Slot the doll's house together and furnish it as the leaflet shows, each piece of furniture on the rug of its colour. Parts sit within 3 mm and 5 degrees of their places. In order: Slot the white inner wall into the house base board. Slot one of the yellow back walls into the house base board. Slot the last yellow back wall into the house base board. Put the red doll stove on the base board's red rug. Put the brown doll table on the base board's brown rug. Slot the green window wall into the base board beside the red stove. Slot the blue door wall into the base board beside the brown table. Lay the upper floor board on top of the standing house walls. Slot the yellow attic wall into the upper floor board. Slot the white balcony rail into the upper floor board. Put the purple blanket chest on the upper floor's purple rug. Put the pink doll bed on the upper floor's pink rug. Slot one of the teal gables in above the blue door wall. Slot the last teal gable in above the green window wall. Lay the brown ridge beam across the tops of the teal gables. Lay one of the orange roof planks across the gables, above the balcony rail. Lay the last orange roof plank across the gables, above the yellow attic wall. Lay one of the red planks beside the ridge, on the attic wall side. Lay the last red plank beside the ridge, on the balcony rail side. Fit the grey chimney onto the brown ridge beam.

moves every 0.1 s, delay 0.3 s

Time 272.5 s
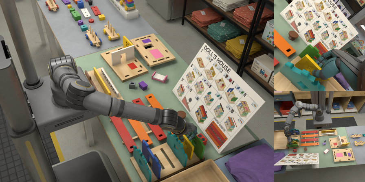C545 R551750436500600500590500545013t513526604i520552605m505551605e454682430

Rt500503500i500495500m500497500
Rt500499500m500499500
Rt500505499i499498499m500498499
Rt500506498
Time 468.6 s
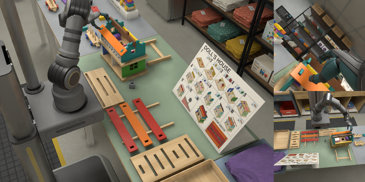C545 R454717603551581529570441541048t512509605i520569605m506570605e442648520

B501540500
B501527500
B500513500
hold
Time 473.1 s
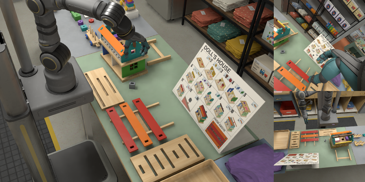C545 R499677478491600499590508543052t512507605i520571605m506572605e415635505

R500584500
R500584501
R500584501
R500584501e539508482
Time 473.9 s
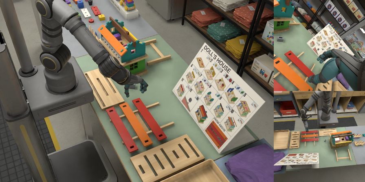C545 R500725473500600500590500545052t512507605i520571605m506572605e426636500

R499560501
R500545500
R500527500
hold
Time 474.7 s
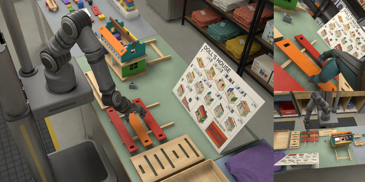C545 R499762473500600500590500544052t512507605i520571605m506572605e448648486

R501507500
R501514501
R501519501
R501519501
R501514501
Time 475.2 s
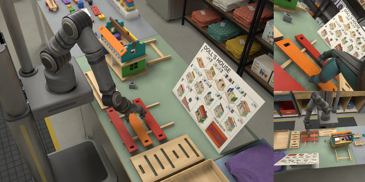C545 R499763473500600500590500544052t512507605i520571605m506572605e449648485

hold
hold
Rt500502500i500498500m499497500
R500500500t500504500i500496500m499495500
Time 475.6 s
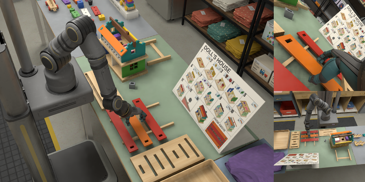C545 R500769474500600500590500544052t512507605i520571605m506572605e452652483

Ri500495500m500495500
Rt500504500i500495500m500495500
Rt500504500i500495500m500495500
Rt500504500i500495500m500495500
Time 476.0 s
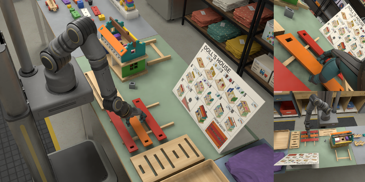C545 R500770474500600500590500544048t512508605i520570605m505569605e452652482

Rt500504500i500495500m500495500
Rt500501500i500499500m500499500
Rt500505499i500498499m500498499
Rt501510498i500497499m500497498
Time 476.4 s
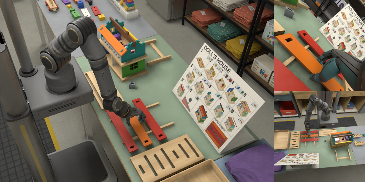C545 R500770474500600500590500544039t513512605i520563606m505563606e452652482

Rt501512498i499495499m500495498
hold
Ri499494499m500494499
hold
hold
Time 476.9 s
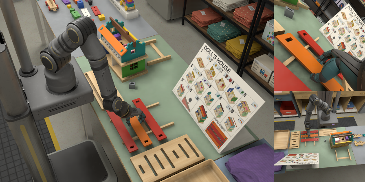C545 R500770474500600500590500544037t513514604i520563605m505563605e452652482

hold
hold
R500500501
hold
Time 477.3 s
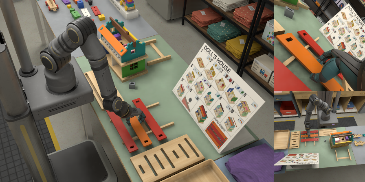C545 R500770474500600500590500544036t513513604i520563605m506563605e452652482

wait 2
R500490501
R502480504
R511469514500500502500
R521463527499499503500
R533463542498499505500
R541467553497499505500
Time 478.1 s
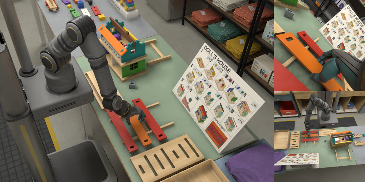C545 R500767474500600500590500544036t513513604i520563605m506563605e451651484

R547473561497499506500
R550477565497499506500
R551480566497500506500
R551481567497500506500
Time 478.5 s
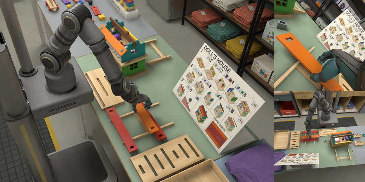C545 R510755487494600498589506545036t513513604i520563605m506563605e448645496

R550481568497500506500
R547481569496499506500
R542481571496499507500
R536480573496499508500
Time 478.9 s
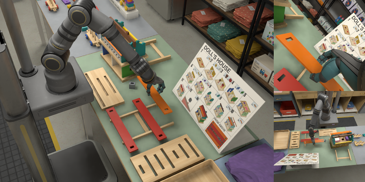C545 R524749506488599495588513546036t513513604i520563605m506563605e452646505

R528478576495499508500
R518476578495499509500
R504474579495499509500
R490474578495499509500
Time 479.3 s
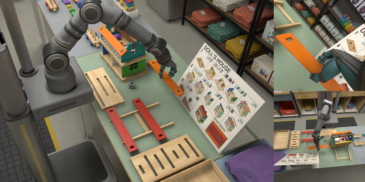C545 R539743531479597490585524547036t513513604i520563605m506563605e460655523

R474474573495499509500t499511499e490510534
R462475567495499509500
R451476560495499509500
R444477555495499509500
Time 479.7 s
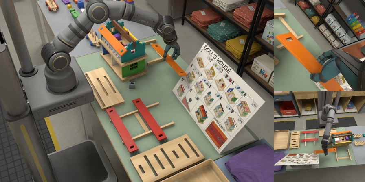C545 R541736553470594484582534546036t513513604i520563605m506563605e461660532

R439478551495499509500
R438479549495498509500
R440482547496498508500t502511498
R445486544496499508500
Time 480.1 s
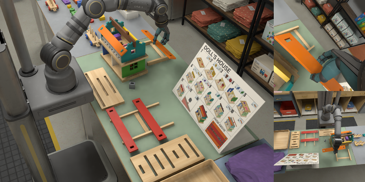C545 R527728574461590478578544545036t512513605i520562605m506563605e454660541

R456496534497499506500
R469504524498499505500
R483507513
R492505505
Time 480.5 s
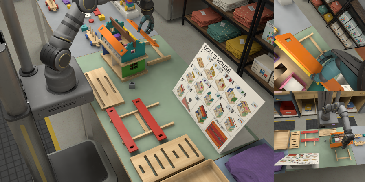C545 R505721591453584472572554543036t512513604i520563605m506563605e445657546

hold
hold
hold
hold
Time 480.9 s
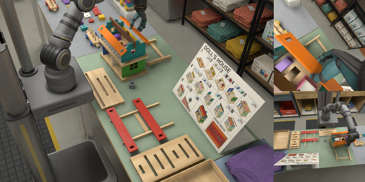C545 R499723595451582471570557543036t513513604i520563605m506563605e444658548

hold
hold
R501499498
hold
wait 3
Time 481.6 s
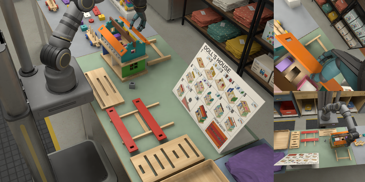C545 R498723595450582471570557543036t513513604i520563605m506563605e444658548

R499502498499500499500
R498504498498501498500
R498503498
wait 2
R500500499
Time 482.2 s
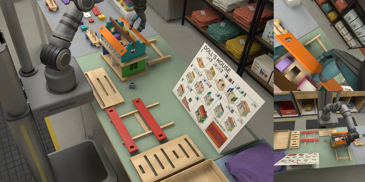C545 R498724595451582470570557542036t513513604i520563605m506563605e443657548

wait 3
R500500499
R499501499
hold
R499502498
R499502498
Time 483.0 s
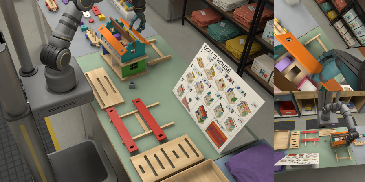C545 R498724595452582470571557541036t513513604i520563605m506563605e443657548

R499502498
R499502498
R499502498
R499502498
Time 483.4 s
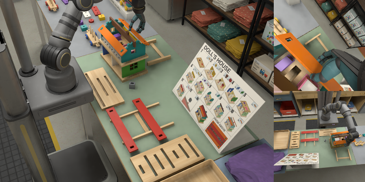C545 R497725594452582470571557541036t513513604i520563605m506563605e442657548

R498503498
R498504498
R498503498
hold
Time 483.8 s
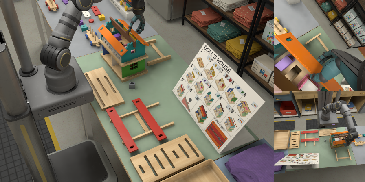C545 R497726594452582470571557542036t513513604i520563605m506563605e442656547

hold
hold
R500500499t501508499i500496500m499495499
Rt500503500i500499500m500498500
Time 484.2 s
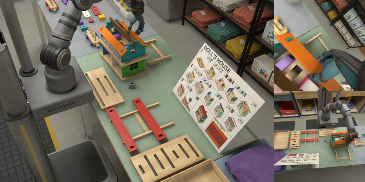C545 R496727594452582470571557541039t512512604i520564605m505564605e441656547

Rt500499500i500501500m500501500
Rt500499500i500501500m500501500
Rt500498500i500502500m500502500
Rt500498500i500502500m500503500
Rt500496500i500504500m500504500
Rt500497500
Ri500503500m500503500
hold
Rt501500500
Rt500501500i500501500
hold
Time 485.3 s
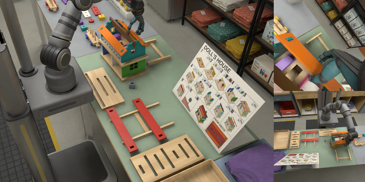C545 R496727594452582470571557541048t513509604i520569605m505569605e441656547

hold
R503489501
R506476502
R506458500500499499500
R505446492
R506450470502500496500
R509464447504501493500t500498500i500502500m500502500e479466465
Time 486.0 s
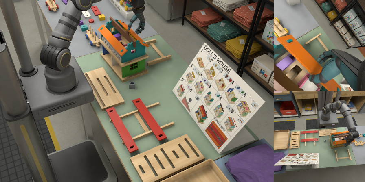C545 R497721594452582470571557542047t512509604i520569605m505569605e442656547

R510482429506502491500e473462455
R511497420506502490500e474465451
R511507417506501490500
R512512417506501490500
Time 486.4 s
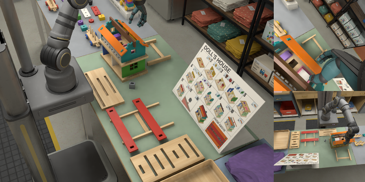C545 R499709585456585472574552543049t512509604i520570605m505570605e439650541

R511515418506501490500
R511517418505502489500
R511519419505502489500
R511521420505501489500
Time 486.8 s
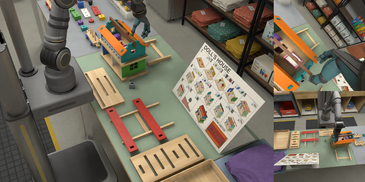C545 R504711558466592480580540545051t512508604i520571605m505571605e431639525

R512523420506501490500
R512526421506501490500
R511529422505502490500
R511533423505502490500
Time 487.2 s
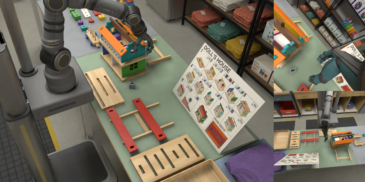C545 R507717533477596486585527546051t512508604i520571605m505571605e426636512

R511538426504502490500
R511543429504501490500
R510551435504501491500
R509557443503501491500e561529493
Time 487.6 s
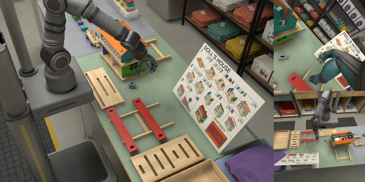C545 R512728505488599495588513546051t512508604i520571605m505571605e432637510

R507563455503501493500
R506563467502501494500
R503555480
R502542490
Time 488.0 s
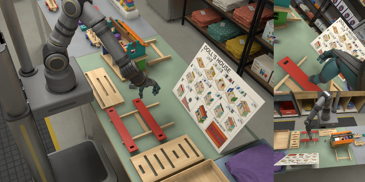C545 R515746486497600499589503545051t512508604i520571605m505571605e450645509

R500526497
hold
hold
hold
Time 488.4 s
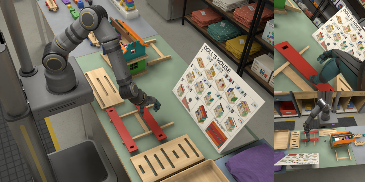C545 R515761481500600500590500545051t512508604i520571605m505571605e462654505

R501500500
hold
R501504500
R500511500
R500517500
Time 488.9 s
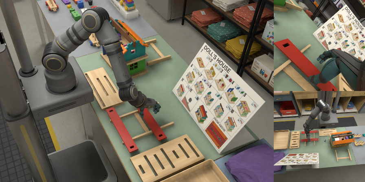C545 R516762481500600500590500544051t512508604i520571605m505571605e462655505

R500520500
R500516501
R500510501
hold
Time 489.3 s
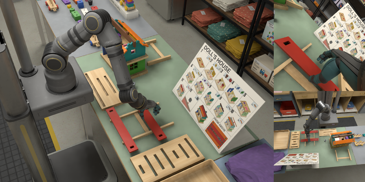C545 R516766481500600500590500544051t512508604i520571605m505571605e464656505

hold
Rt500505500i500495500m500495500
R500500500
Rt500505500i500495500m500495500
